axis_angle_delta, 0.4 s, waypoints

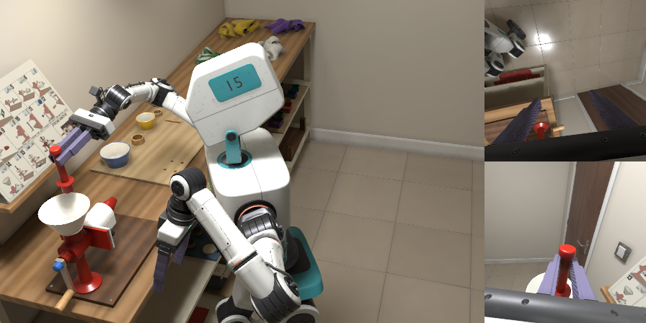R 549 -31 449, 69 67 -26, 69 -72 0, 21. L 297 345 319, 30 0 -95, 48 86 15, 102. Base. Camera 242 1307 1264, -12 -82 -56, -98 19 -7

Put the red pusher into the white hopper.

right position: 1.2 4.4 -4.8; rotation: 0.17 -0.60 0.78 1.1; gripper: 0.0
left position: 0.0 0.0 0.0; rotation: -0.94 -0.01 -0.33 0.1
base: 0.0 0.0 0.0
